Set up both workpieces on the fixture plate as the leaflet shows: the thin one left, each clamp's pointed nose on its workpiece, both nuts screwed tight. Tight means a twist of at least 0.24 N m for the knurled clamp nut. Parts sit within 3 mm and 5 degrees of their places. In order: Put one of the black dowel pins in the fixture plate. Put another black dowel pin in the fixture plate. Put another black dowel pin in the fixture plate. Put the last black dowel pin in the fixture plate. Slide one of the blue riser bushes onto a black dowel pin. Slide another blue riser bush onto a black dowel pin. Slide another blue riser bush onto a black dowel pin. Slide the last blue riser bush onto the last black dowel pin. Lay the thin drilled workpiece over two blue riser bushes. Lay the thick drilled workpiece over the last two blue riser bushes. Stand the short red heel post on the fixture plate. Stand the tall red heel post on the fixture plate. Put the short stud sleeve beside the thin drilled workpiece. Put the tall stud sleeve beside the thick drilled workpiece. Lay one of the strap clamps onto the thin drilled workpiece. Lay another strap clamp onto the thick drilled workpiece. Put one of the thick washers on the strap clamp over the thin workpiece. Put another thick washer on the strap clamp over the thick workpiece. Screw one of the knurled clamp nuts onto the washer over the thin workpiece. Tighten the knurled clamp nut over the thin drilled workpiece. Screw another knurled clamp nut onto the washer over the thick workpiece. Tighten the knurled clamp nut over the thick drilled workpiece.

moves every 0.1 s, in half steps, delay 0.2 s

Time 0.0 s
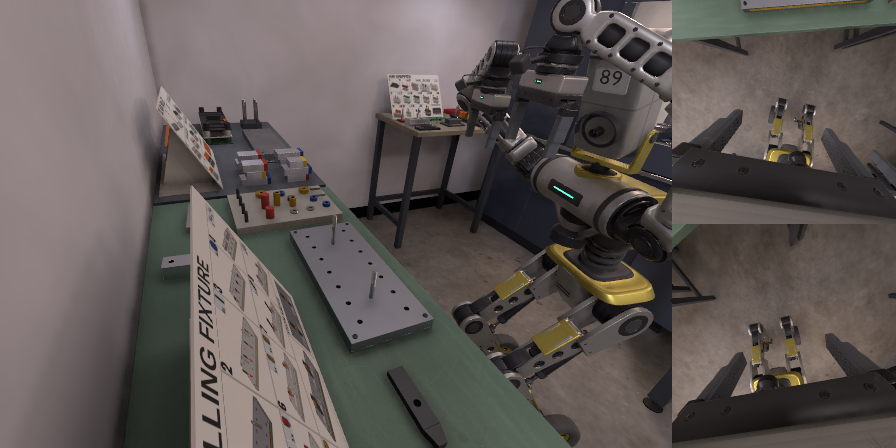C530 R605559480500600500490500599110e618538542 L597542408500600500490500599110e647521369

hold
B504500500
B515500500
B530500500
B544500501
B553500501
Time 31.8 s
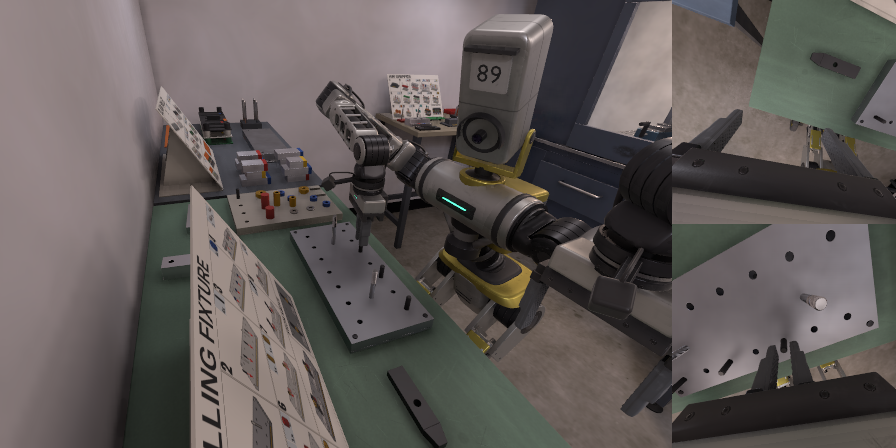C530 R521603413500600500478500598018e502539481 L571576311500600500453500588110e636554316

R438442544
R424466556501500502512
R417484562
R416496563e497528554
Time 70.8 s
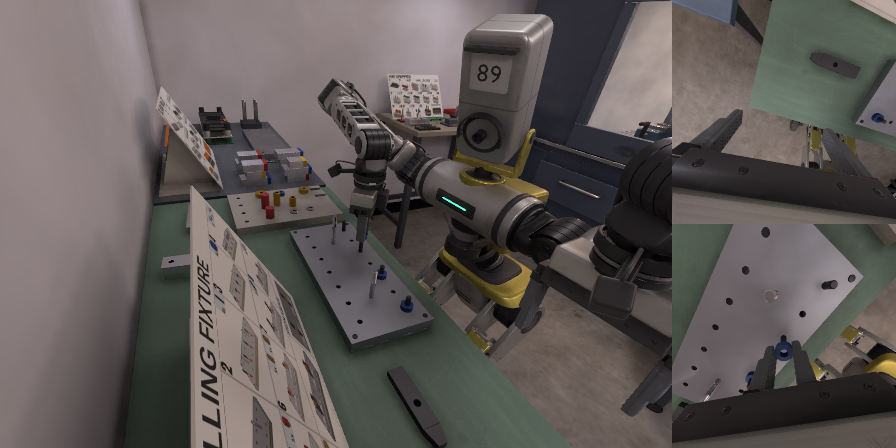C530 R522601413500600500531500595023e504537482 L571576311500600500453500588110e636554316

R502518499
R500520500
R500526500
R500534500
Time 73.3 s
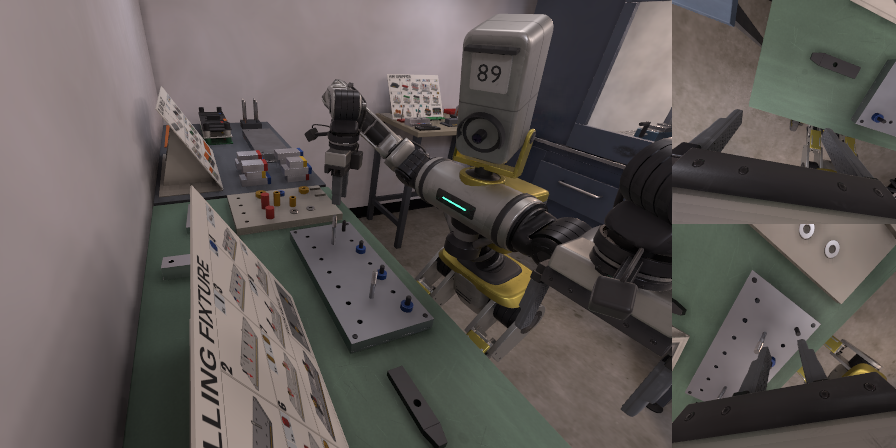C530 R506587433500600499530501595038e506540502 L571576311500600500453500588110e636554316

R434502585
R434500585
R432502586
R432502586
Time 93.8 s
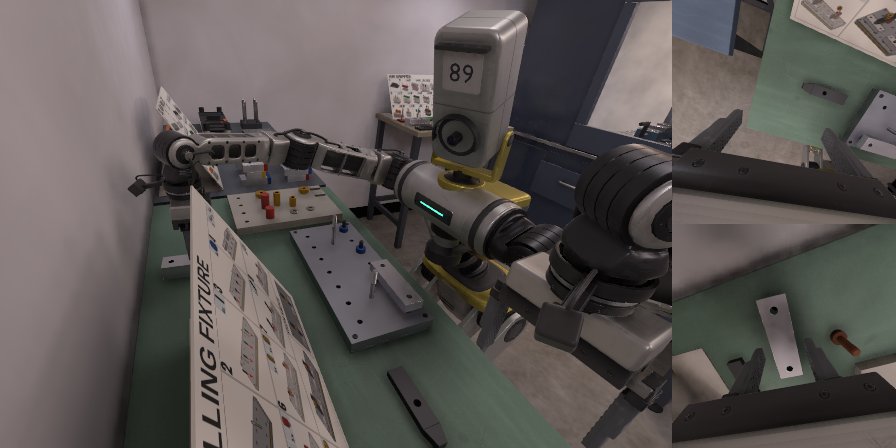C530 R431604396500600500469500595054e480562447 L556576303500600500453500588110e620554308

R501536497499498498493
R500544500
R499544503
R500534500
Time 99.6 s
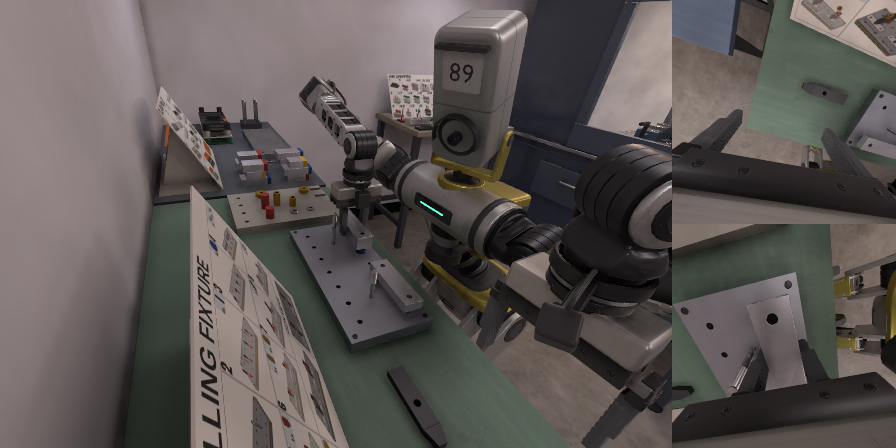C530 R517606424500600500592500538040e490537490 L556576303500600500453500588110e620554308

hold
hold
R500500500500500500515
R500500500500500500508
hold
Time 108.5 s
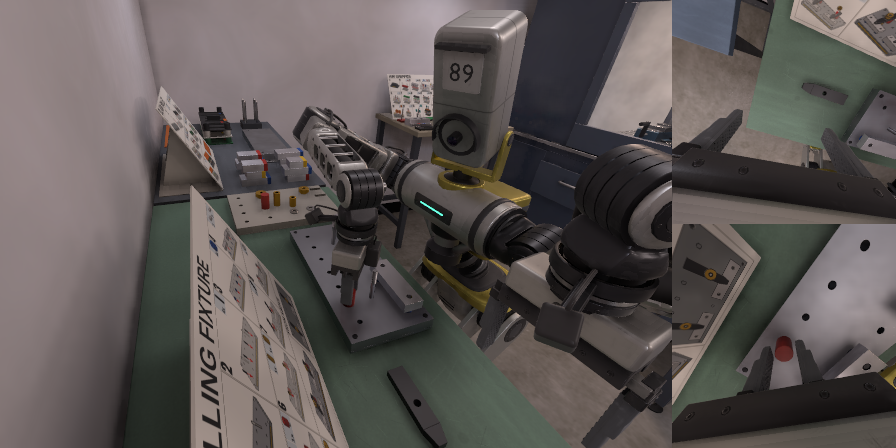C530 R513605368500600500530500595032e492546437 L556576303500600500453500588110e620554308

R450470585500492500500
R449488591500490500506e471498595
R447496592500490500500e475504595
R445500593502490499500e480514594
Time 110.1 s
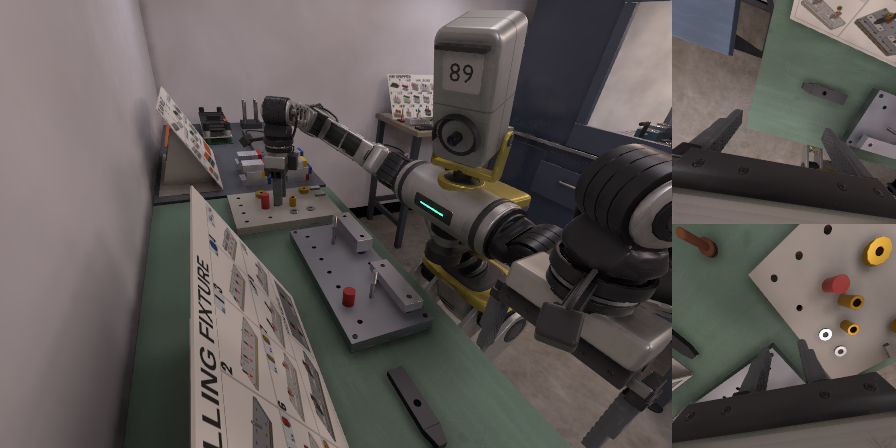C530 R469594442500600499503501600038e487559509 L556576303500600500453500588110e620554308

R462504565502494499500
R472508546503496501500
R483510527501496502500
R491506514
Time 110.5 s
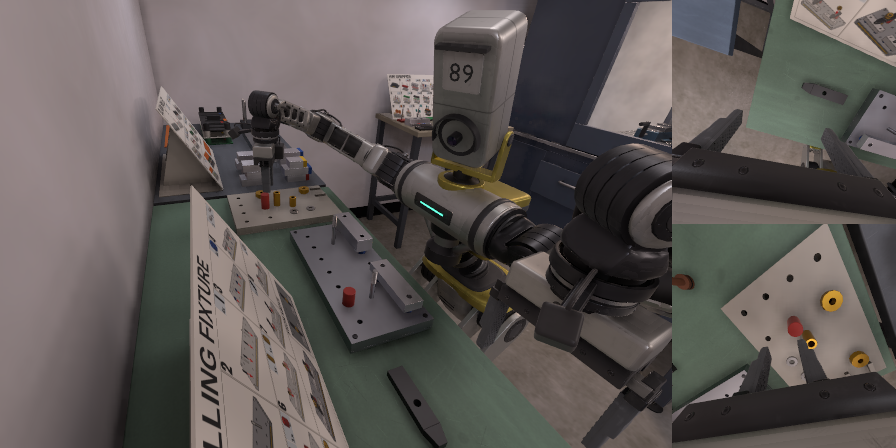C530 R458594460501600500497500600038e492565518 L556576303500600500453500588110e620554308

R496502505
hold
hold
hold
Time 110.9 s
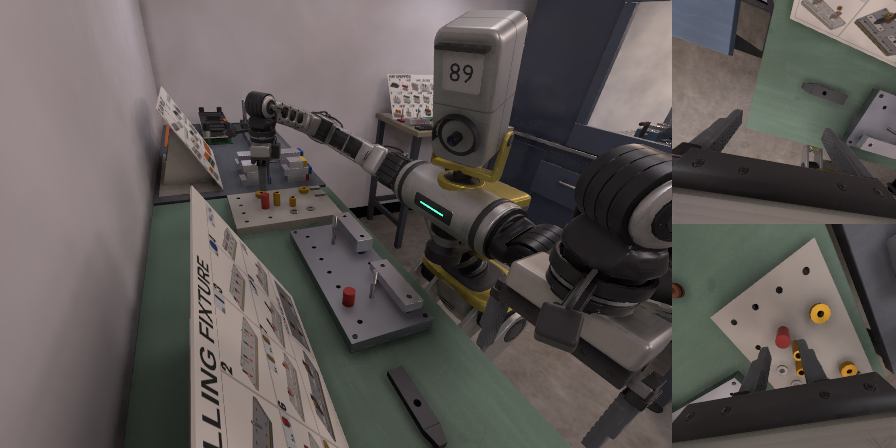C530 R456596464500600500496500600038e493567520 L556576303500600500453500588110e620554308

hold
R500516500
R500534500500500500494
R500542500e507506510
R500538500
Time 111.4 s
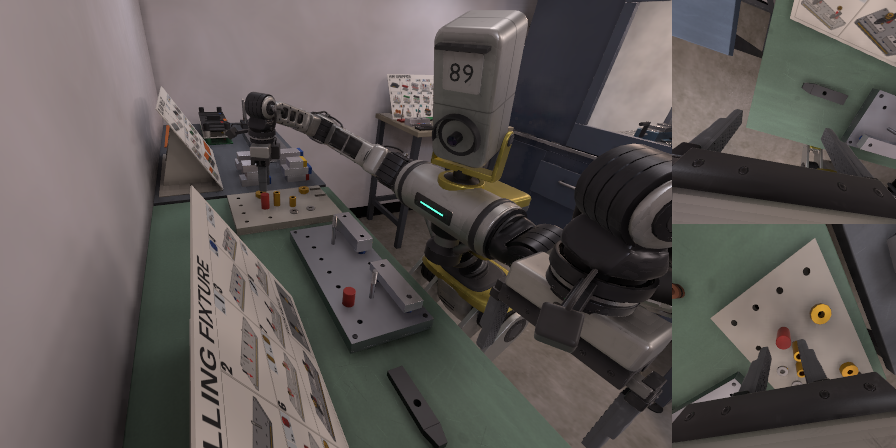C530 R456597464500600500496500600038e493567520 L556576303500600500453500588110e620554308

R500528500
R500520500
R500510500
R500504500
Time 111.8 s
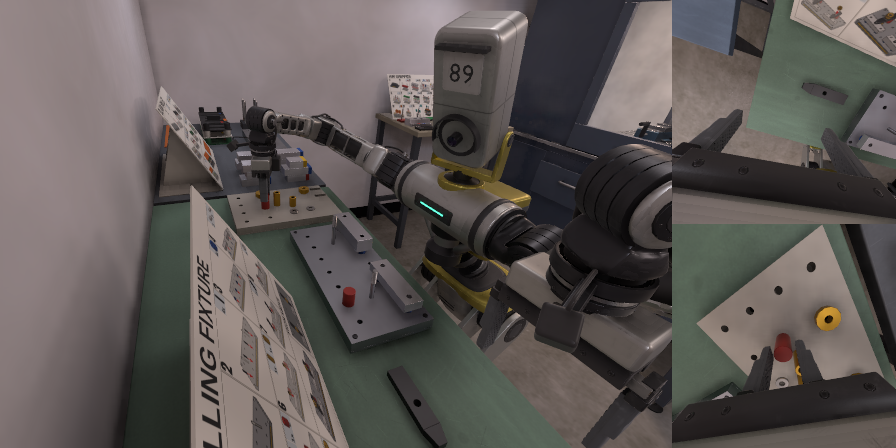C530 R456605464500600500496500600032e494569522 L556576303500600500453500588110e620554308

R500502500
hold
R500500500500500500477
hold
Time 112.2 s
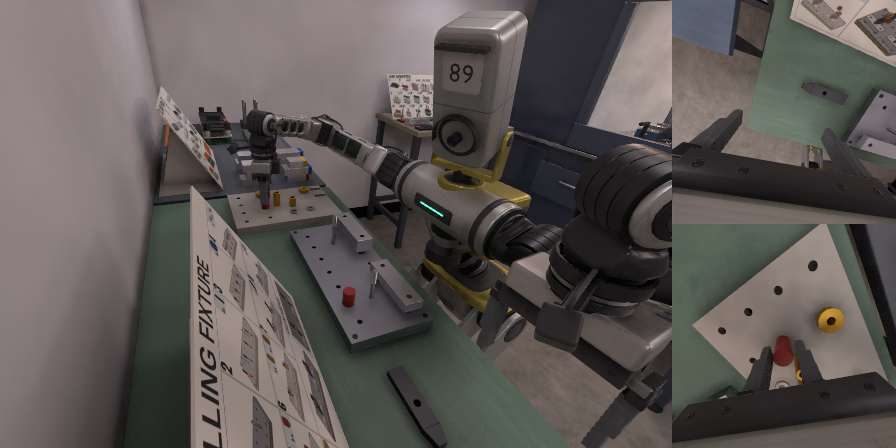C530 R456607464500600500496500600032e494569522 L556576303500600500453500588110e620554308

hold
hold
R500498500
R500482500
R500462500
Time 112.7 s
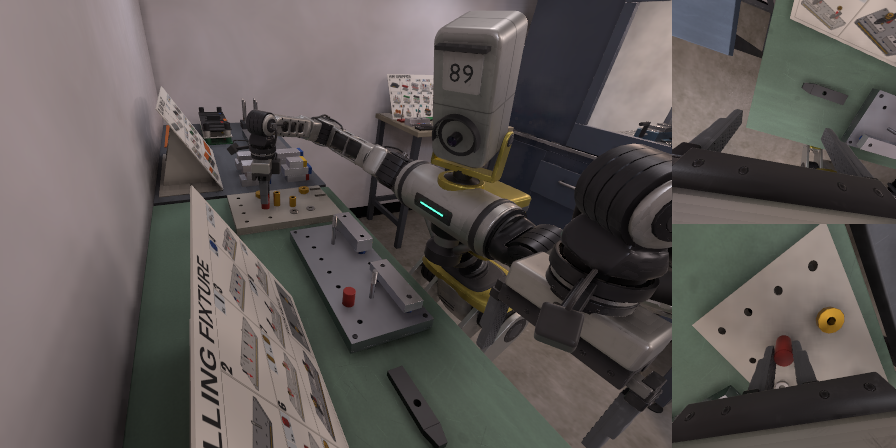C530 R456607464500600500496500600023e494569522 L556576303500600500453500588110e620554308

R500432500
R503412496
R513412482
R526426464e492456472
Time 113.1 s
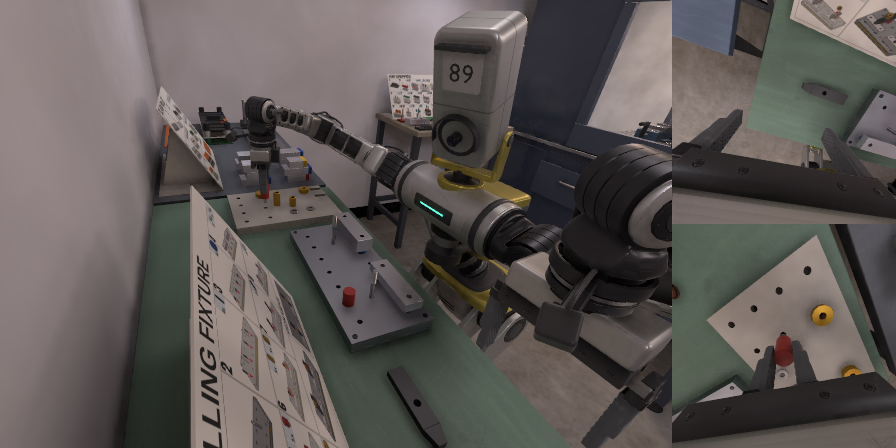C530 R456596464500600500496500600023e493567521 L556576303500600500453500588110e620554308

R544454443e496452471
R559480423e492460468
R564496416e487468462
R565500413e486468456
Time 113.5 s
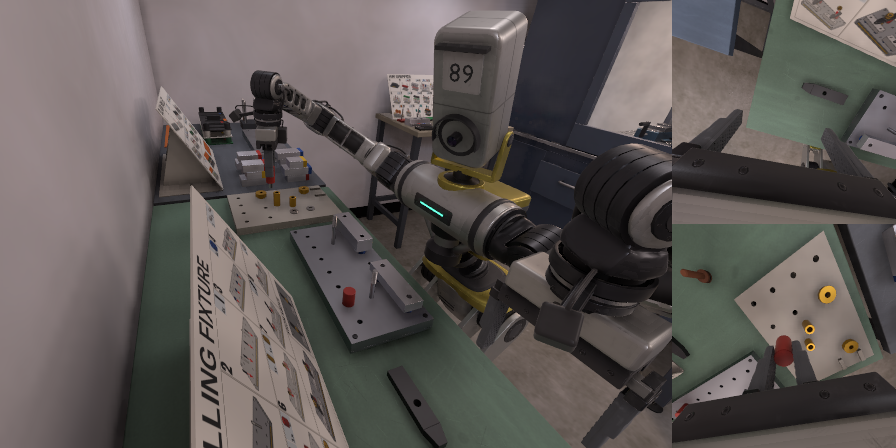C530 R463583454500600500496500600023e491558515 L556576303500600500453500588110e620554308

R565500413e486468448
R565500413e487466441
R565502413e489466436
R564508416e489468433
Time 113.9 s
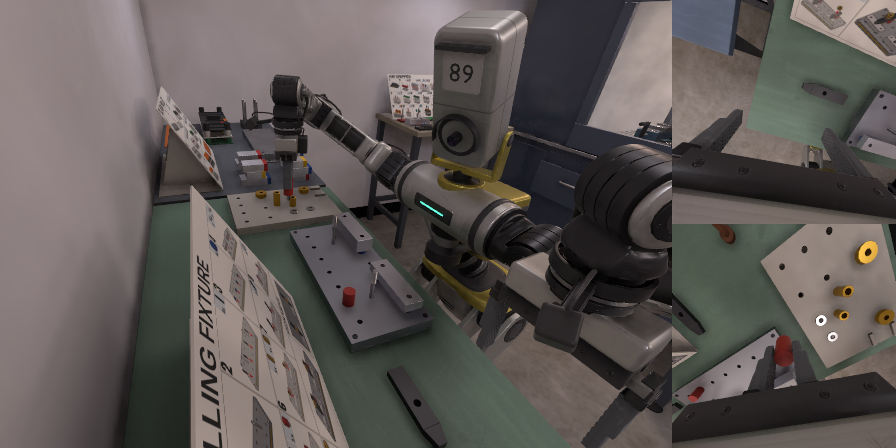C530 R478582435500600501496499600023e488550505 L556577303500600500453500588110e620554308

R557532424e489482440
R547554439e487496450
R529564462e486510469
R515560481e488516486
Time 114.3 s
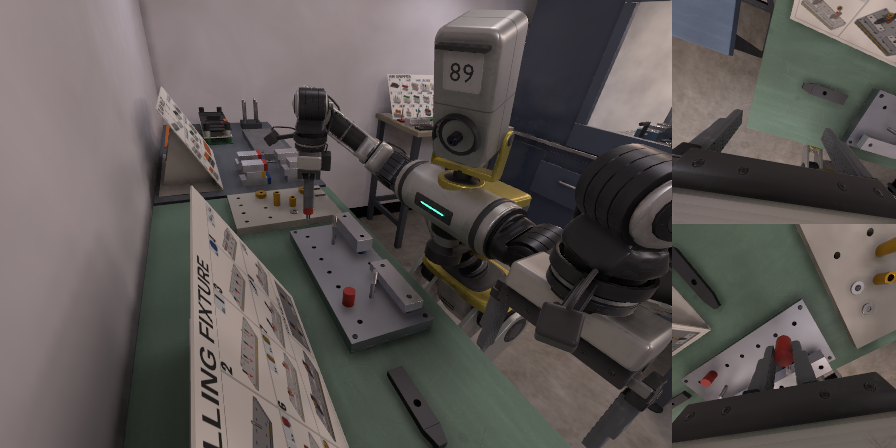C530 R491587418499600501496499600023e486544490 L556576303500600500453500588110e620554308

R505546493e491516496
R501528497e493510499
R500512500e496504502
R500504500
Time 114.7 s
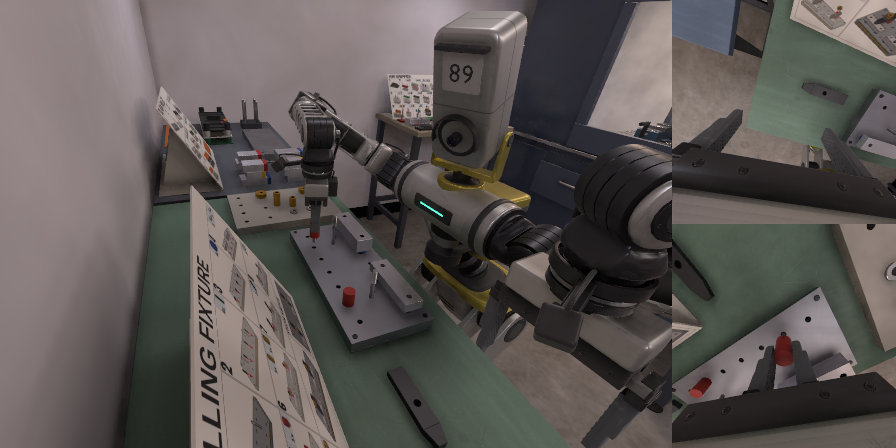C530 R494599414500600500496500600023e484546486 L556576303500600500453500588110e620554308

hold
hold
R498504501
R500510500
R500514500
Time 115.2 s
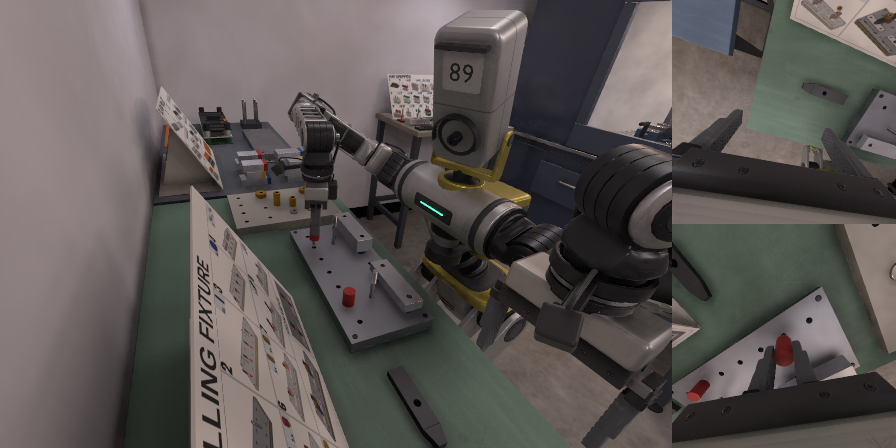C530 R494600414500600500496500600023e483547486 L556576303500600500453500588110e620554308

R500514500
R500516500
R500518500
R500514500
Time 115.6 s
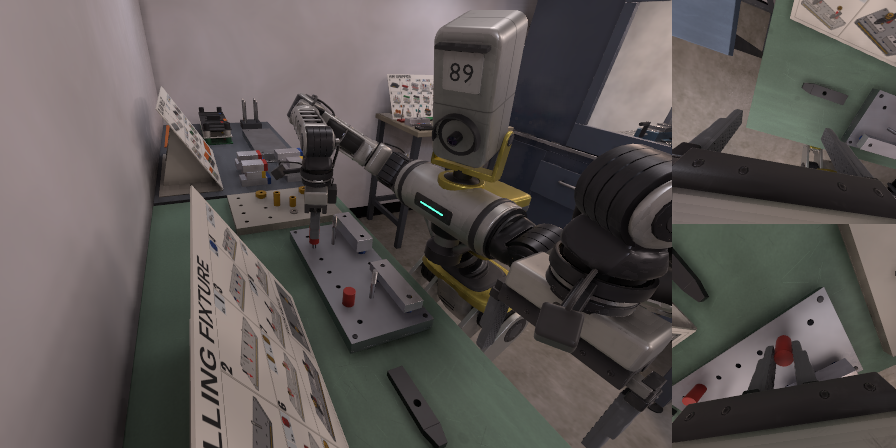C530 R494603414500600500496500600023e482548486 L556576303500600500453500588110e620554308

R500510500
hold
hold
hold
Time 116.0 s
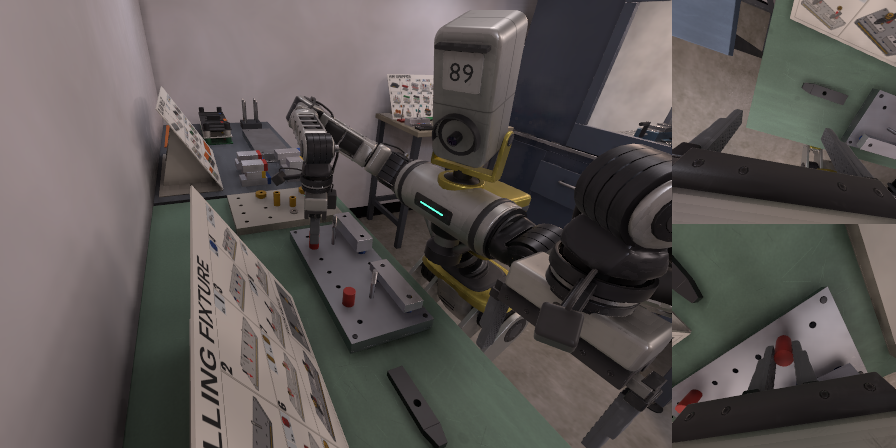C530 R494606414500600500496500600023e482549485 L556576303500600500453500588110e620554308

hold
R500502500500500500515
R500502500500500500509
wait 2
R500486500
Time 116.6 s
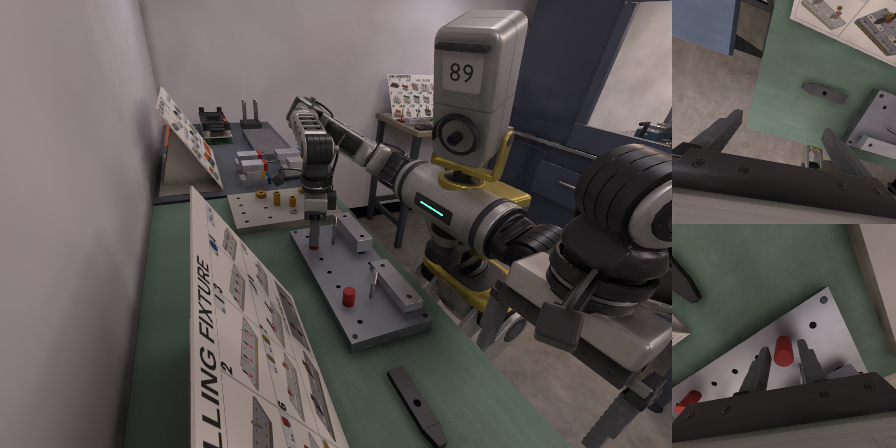C530 R494606414500600500496500600036e482549485 L556576303500600500453500588110e620554308

R500460500
R497438511
R489430531e520480533
R479446559e521494557
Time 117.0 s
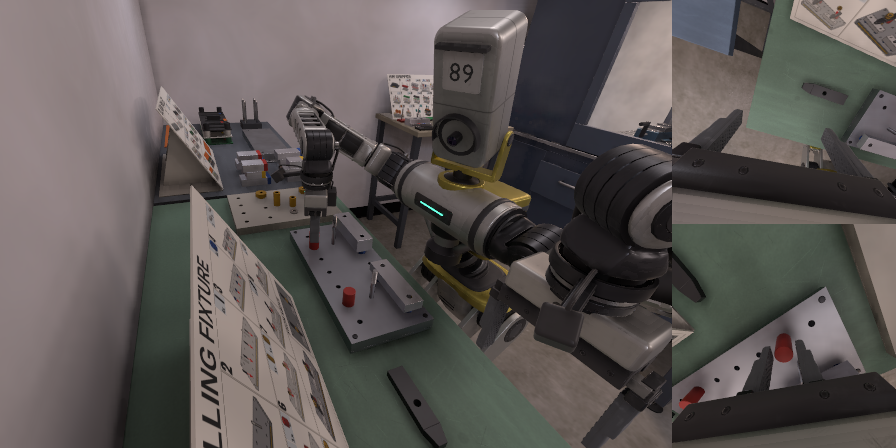C530 R494602414500600500496500600032e482548485 L556576303500600500453500588110e620554308

R472472583e518518581
R467492599500500500503e520536593
R466498602e525542591
R466500602502500499500e529546584
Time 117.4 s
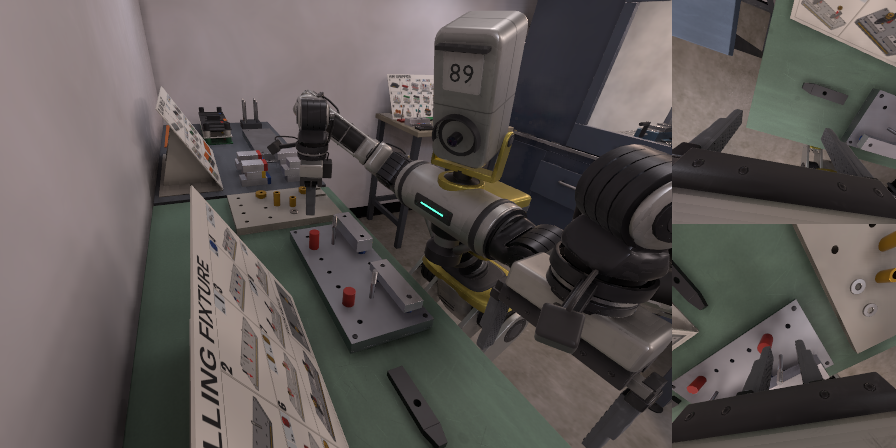C530 R490591426500600500496500600032e486548498 L556576303500600500453500588110e620554308

R464500603e534548577
R466504602
R467510599
R470520584
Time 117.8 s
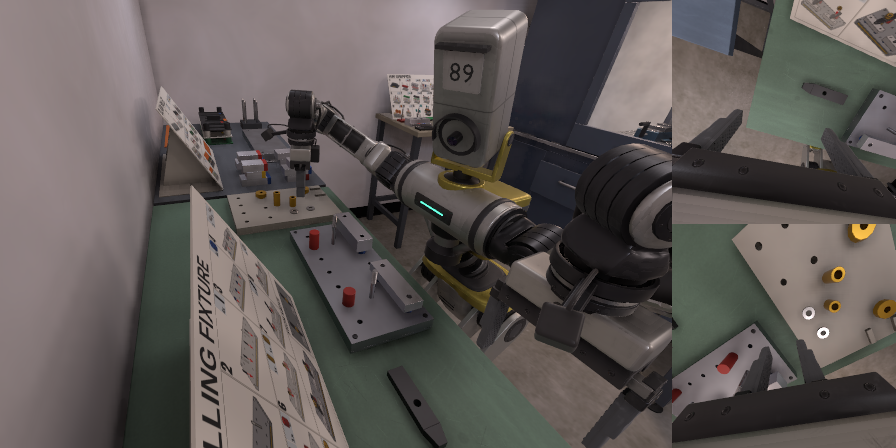C530 R482591449500600499496501600035e493558517 L556576303500600500453500588110e620554308

R478534561
R487538536
R493530517
R497518504
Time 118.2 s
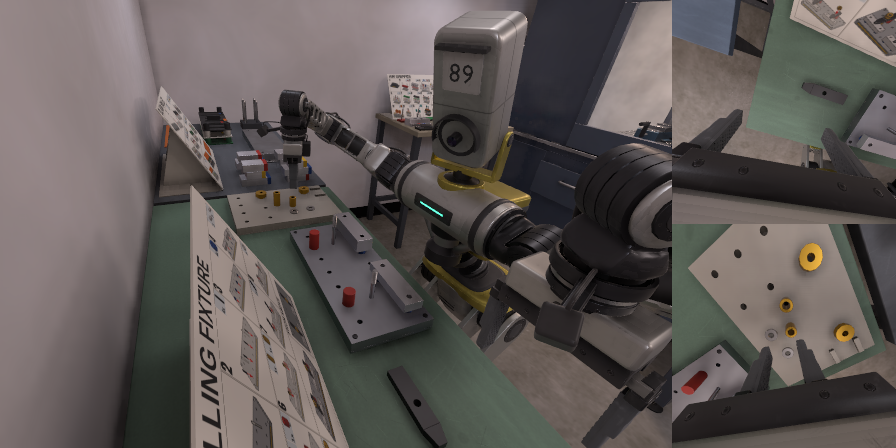C530 R476595467500600499496501600035e500569528 L556576303500600500453500588110e620554308

R500508500
hold
hold
R500514500
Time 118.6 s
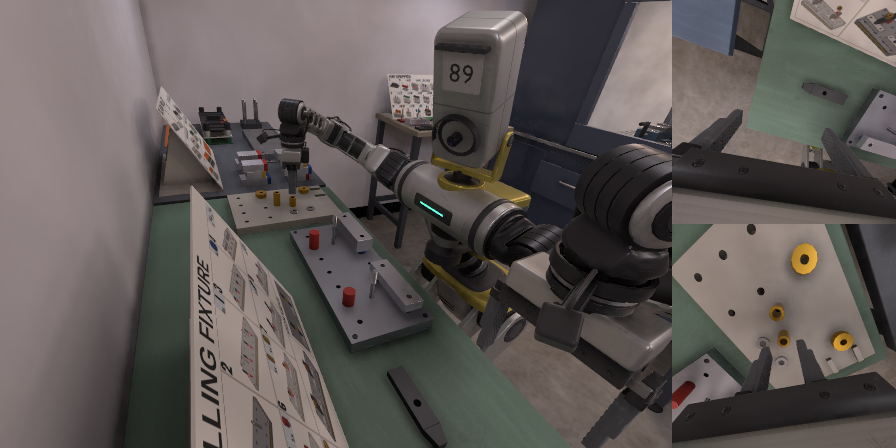C530 R475599469500600500496500600035e502572530 L556576303500600500453500588110e620554308

R500530500500500500493
R500538500
R500538500
R500528500
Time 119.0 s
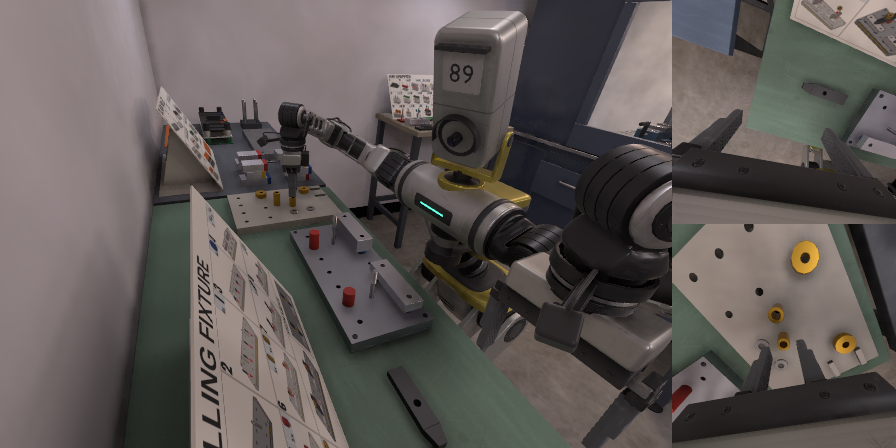C530 R475603469500600500496500600033e502573531 L556576303500600500453500588110e620554308

R500518500
R500510500
hold
R500502500
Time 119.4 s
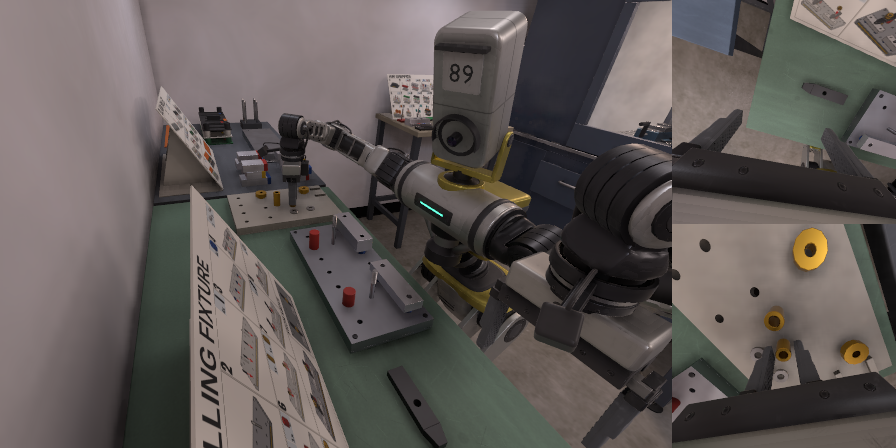C530 R475609469500600500496500600028e503575532 L556576303500600500453500588110e620554308

R500500500500500500479
R500500500
hold
hold
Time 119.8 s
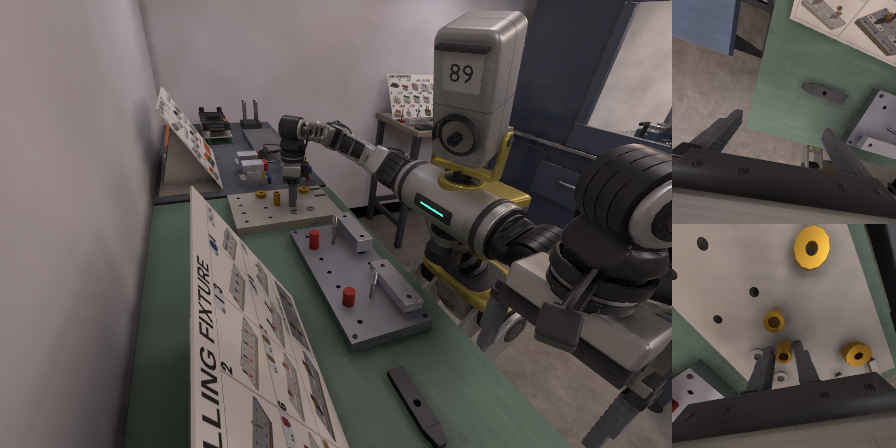C530 R475610469500600500496500600019e503576532 L556576303500600500453500588110e620554308

R500496500
R500472500
R502444495
R509420482e482456478
R518408466e475446470
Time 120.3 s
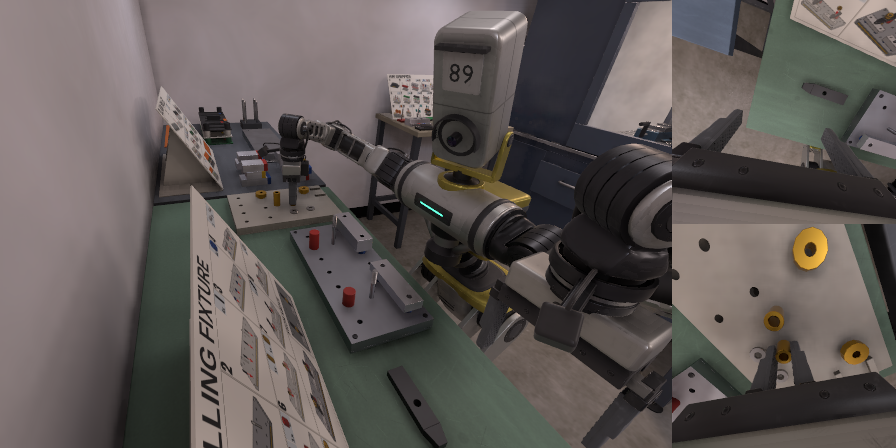C530 R475607469500600500496500600019e503575531 L556576303500600500453500588110e620554308

R529420444e469438455
R538444423
R544468409
R549486404
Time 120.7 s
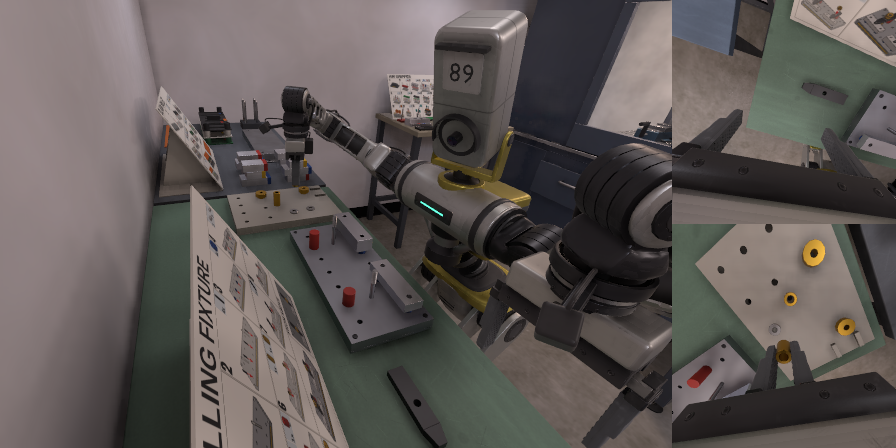C530 R479589461500600500496500600019e498564525 L556576303500600500453500588110e620554308

R551498400e473446428
R551500400e478444421
R549500401e482450415
R549502400e486456410
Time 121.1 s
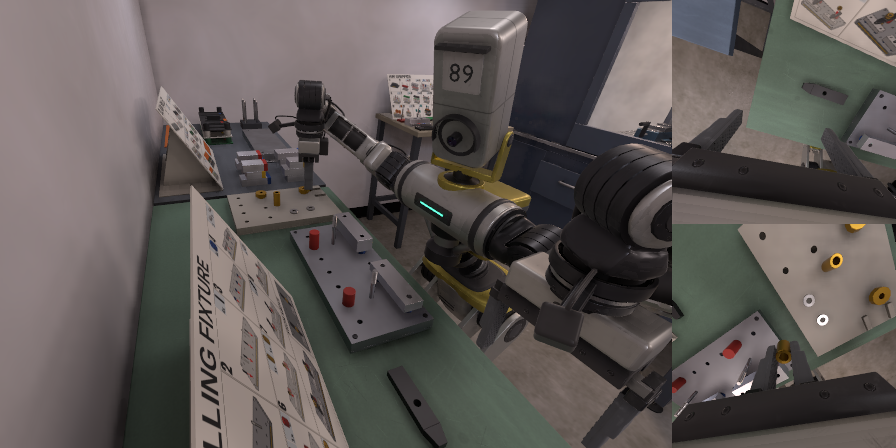C530 R489585441500600501496499600019e491551509 L556576303500600500453500588110e620554308

R550502399e492458404
R551500400e499462401
R549500401e506468400
R549502400e511474397
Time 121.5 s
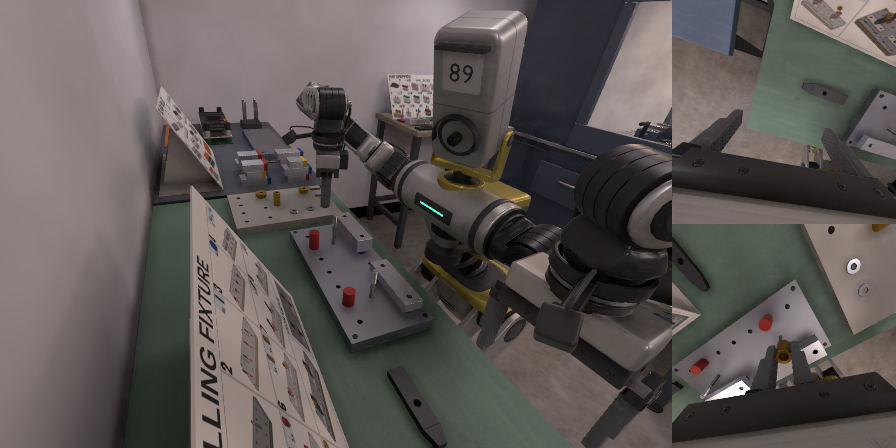C530 R501585419500600501496499600019e488540489 L556576303500600500453500588110e620554308

R549502400e517480396
R549502401e525484398
R548502402
R545504406
